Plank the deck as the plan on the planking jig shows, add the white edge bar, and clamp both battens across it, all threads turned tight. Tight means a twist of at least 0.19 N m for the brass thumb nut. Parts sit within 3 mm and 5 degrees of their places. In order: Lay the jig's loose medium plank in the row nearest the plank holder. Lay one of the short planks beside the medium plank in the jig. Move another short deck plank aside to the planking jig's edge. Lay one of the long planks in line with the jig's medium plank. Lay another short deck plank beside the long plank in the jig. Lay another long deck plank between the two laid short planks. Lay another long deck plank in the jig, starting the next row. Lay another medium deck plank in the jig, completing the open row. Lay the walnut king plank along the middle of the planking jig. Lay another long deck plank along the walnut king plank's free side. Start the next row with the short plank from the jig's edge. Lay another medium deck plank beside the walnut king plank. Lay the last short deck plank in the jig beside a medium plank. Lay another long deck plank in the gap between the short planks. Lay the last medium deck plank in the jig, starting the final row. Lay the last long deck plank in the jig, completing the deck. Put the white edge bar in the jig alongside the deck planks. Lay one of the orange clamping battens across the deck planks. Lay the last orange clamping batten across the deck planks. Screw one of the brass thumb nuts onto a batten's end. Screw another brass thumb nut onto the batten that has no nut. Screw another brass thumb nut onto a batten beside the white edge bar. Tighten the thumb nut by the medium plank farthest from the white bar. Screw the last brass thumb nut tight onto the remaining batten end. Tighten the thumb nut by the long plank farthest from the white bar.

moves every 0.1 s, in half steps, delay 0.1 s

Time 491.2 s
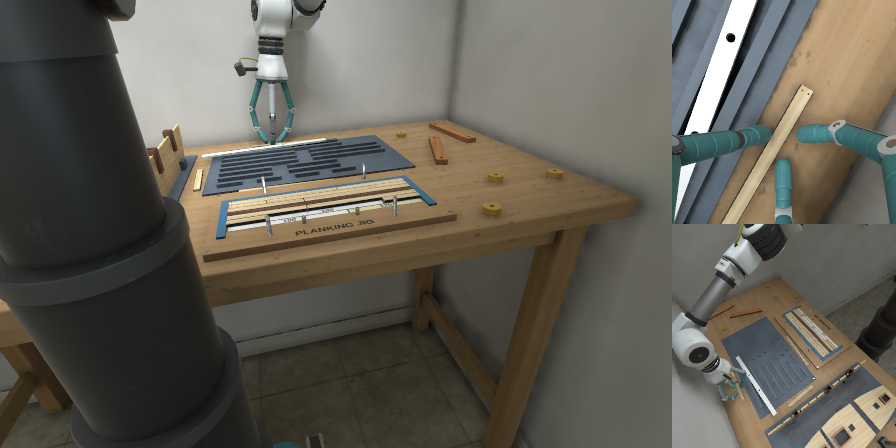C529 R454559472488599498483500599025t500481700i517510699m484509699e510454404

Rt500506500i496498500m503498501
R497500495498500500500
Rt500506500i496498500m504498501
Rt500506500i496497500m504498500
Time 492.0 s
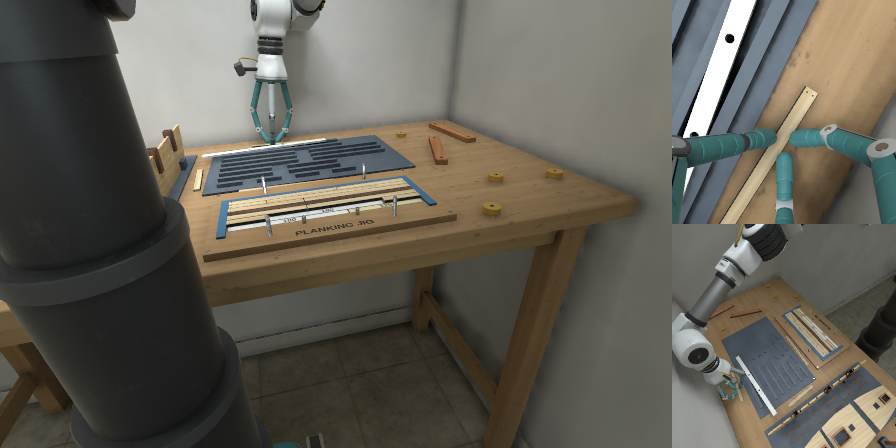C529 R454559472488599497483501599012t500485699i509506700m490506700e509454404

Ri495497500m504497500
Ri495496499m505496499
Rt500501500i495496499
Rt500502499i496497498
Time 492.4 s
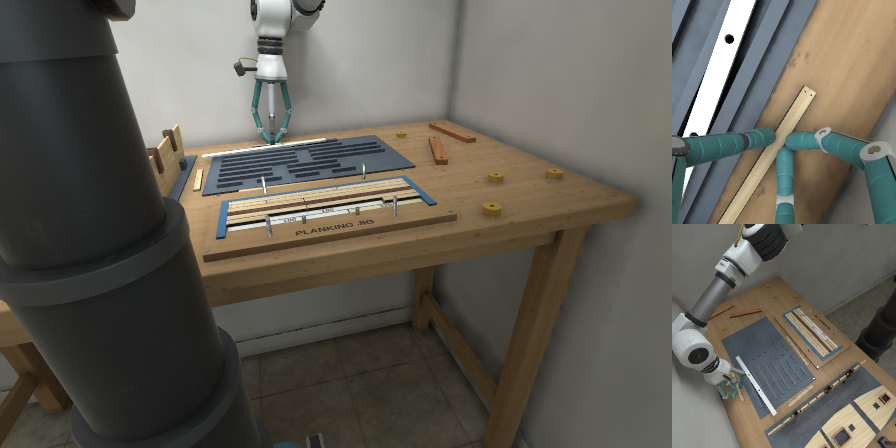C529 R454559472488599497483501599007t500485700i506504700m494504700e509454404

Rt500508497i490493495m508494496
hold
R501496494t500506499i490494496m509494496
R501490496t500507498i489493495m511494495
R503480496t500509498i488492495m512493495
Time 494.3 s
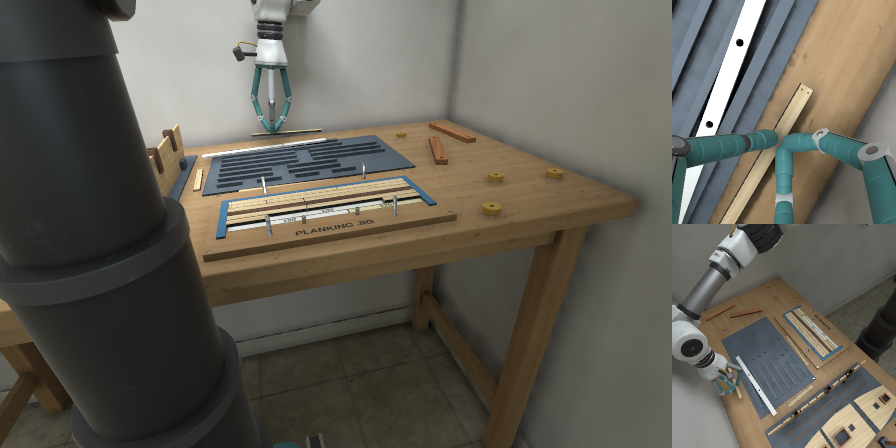C529 R455551472488599497483501599002t500487698i504503699m495503699e514450405

hold
R505482491500502500500
R511468481500508500500
R523468449500526498500
R536478412498546498500
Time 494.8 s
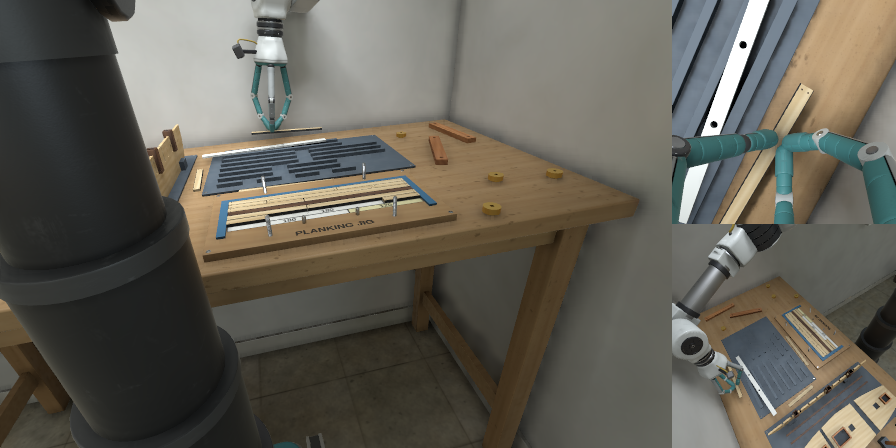C529 R456548470488599498486501599002t500487698i504503699m495503699e521449405

R548490381498572500500
R555494366498590500500
R553496364496602499500
R548496369496606499500
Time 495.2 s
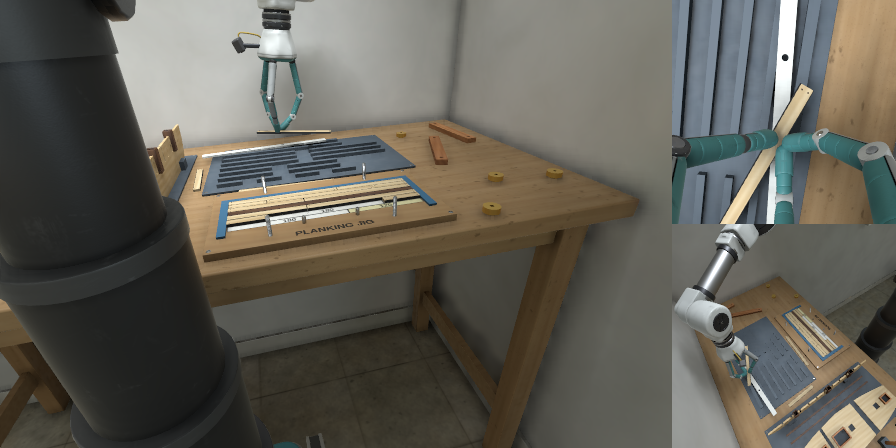C529 R465546451489599503530501596002t500487698i504503699m495503699e544447397

R545498377494608501500
R542498385496610501500
R541498389496610501500
R541498391496610501500
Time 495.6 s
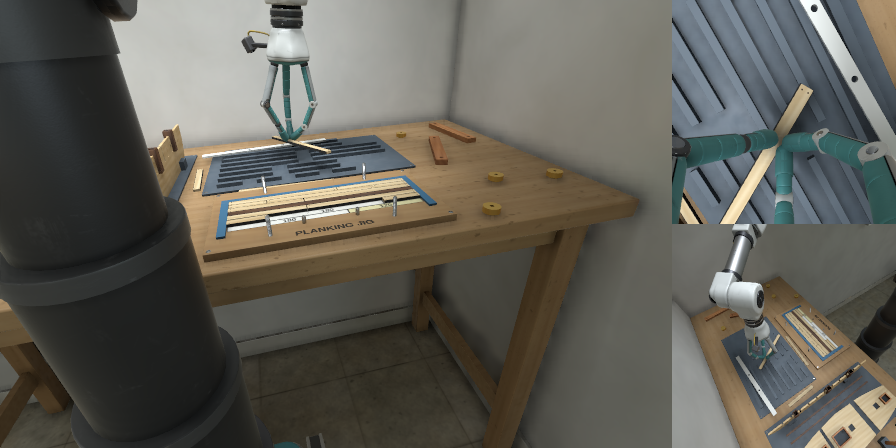C529 R474546430492599507582503557002t500487698i504503699m495503699e558447388

R541498393496608501500
R541496395496608501500
R541496393496608501500
R541498391498610502500
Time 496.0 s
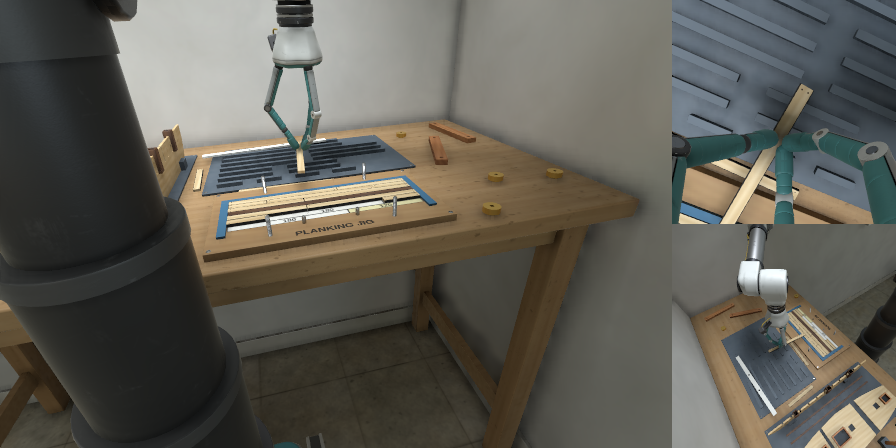C529 R482546412496599509600505495002t500487698i504503699m495503699e567448379

R544498387498610502500
R546498383498610502500
R549498376499608504500
R550498372500604502500
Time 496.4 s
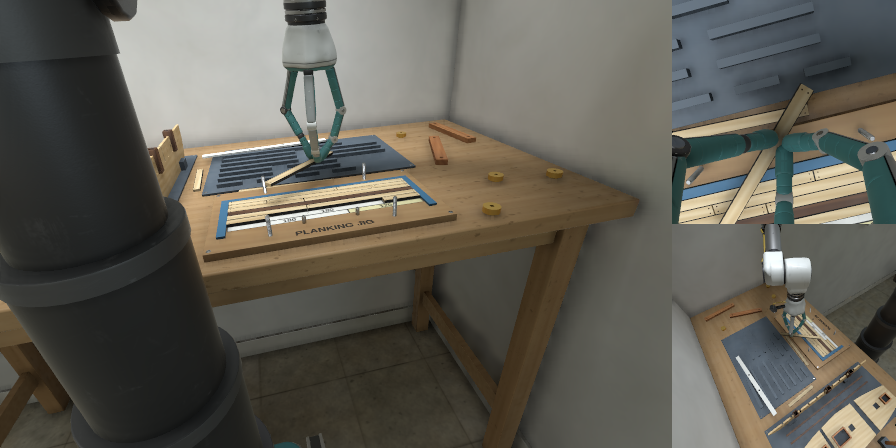C529 R490546392501600509575506435002t500487698i504503699m495503699e575448369

R549498376500590502500e544478445
R543500391500574500500
R531510417500552500500
R520520444500534500500
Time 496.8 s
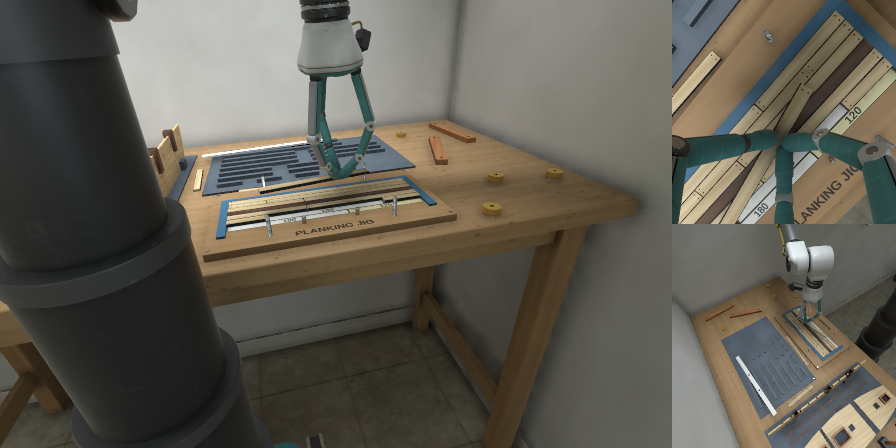C529 R499547371504600509532507406002t500487698i504503699m495503699e581446361

R510518471
hold
R501502496498502500500
hold
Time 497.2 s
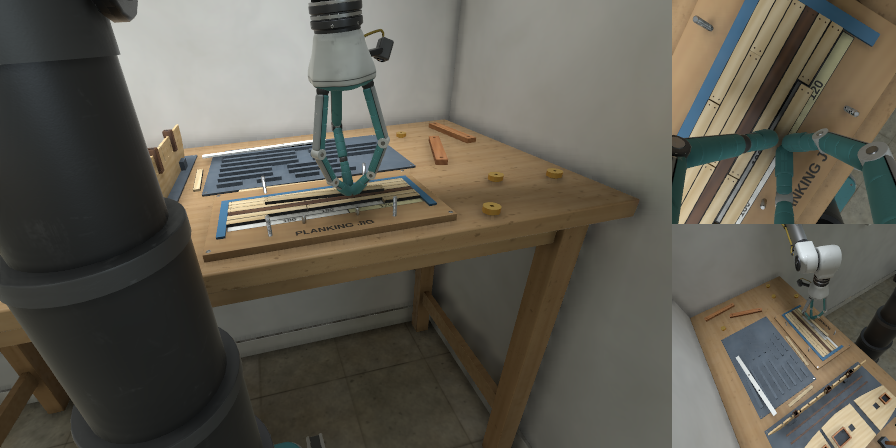C529 R502549366505600508522507403002t500487698i504503699m495503699e581446359

R498498498
R498500498
R498510498502500500500
R498522498
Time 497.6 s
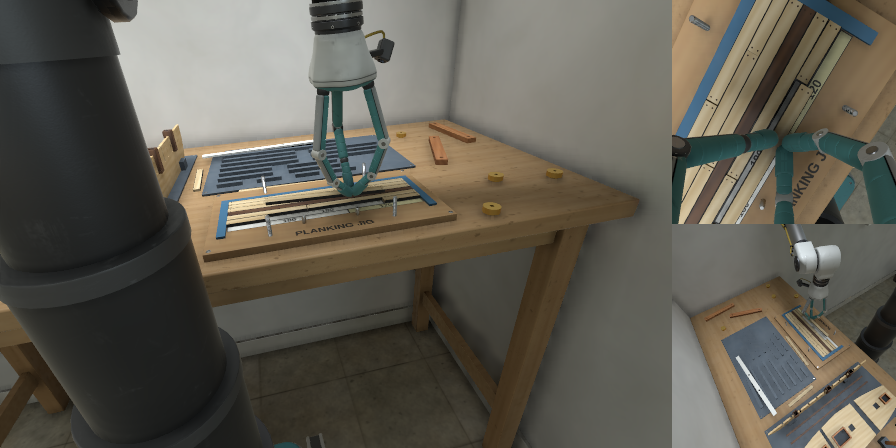C529 R502550366505600507522506403002t500487698i504503699m495503699e581447359

R498526498
R498524498
R500514498
R502506498500500498500
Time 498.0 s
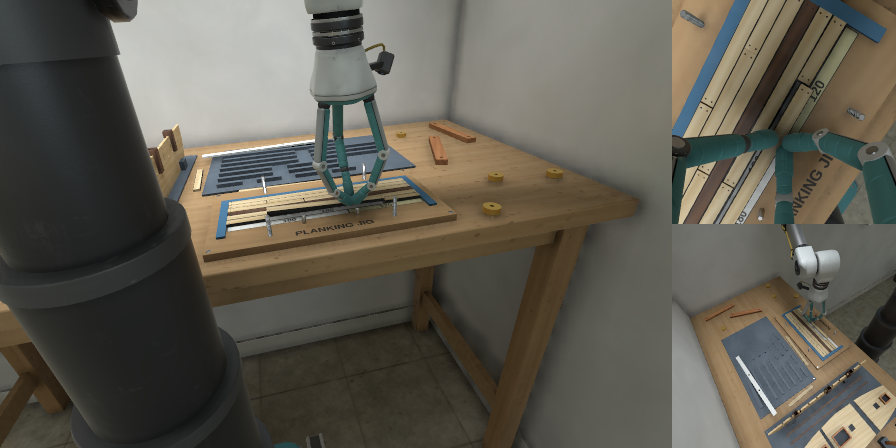C529 R502554366504600508522507403002t500487698i504503699m495503699e581449359

R502502498501500496500
R498502500503500492500
R495502503
R495500505
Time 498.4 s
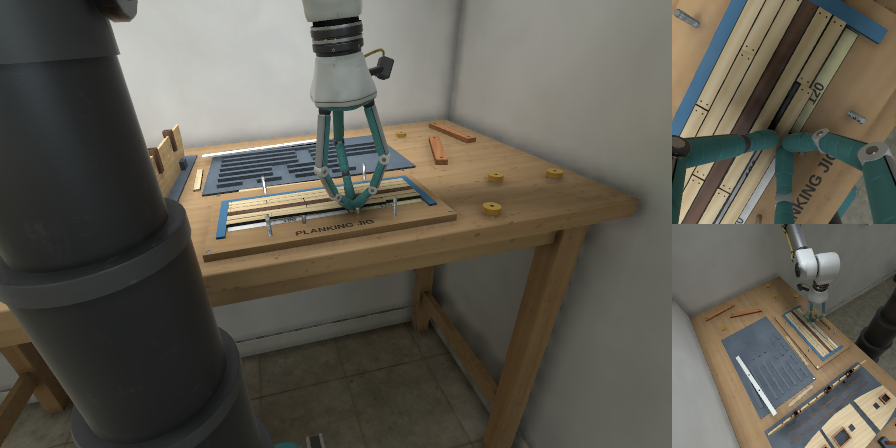C529 R502555366507599509522507403002t500487698i504503699m496503699e579451360

hold
hold
hold
hold
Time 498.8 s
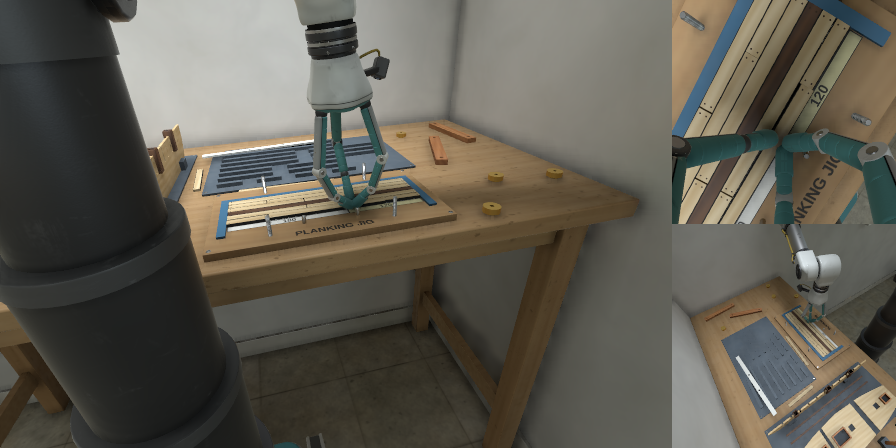C529 R502555367508599509522507403002t500487698i504503699m495503699e579451360

Rt500510497i486491493m513492494
R498496498t500503499i497498497m503498497
Rt500495501i510505500m491505500
Rt500492501i514508501m487507501
